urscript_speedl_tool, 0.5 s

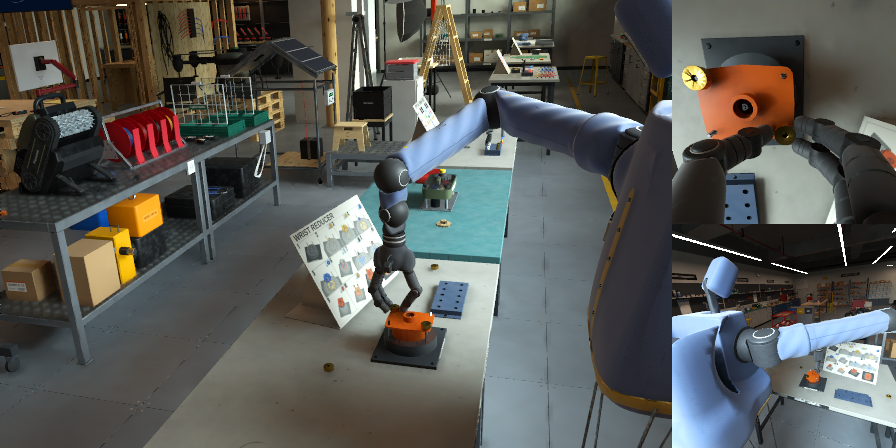R 122 769 1496, 0 100 0, -92 0 38, 23, tips 0 -24 176, 15 21 177, -15 21 177. Base. Camera 871, -2 33 94, 100 5 0

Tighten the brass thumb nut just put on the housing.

speedl(in_tool([-0.002, 0.004, -0.013, 0.01, 0.00, -1.61]), a=5)
rq_move(213)
set_thumb([0.000, 0.000, 0.000])
set_index([0.000, 0.004, 0.002])
set_middle([0.000, 0.003, 0.002])
set_base([0.000, 0.000, 0.000])
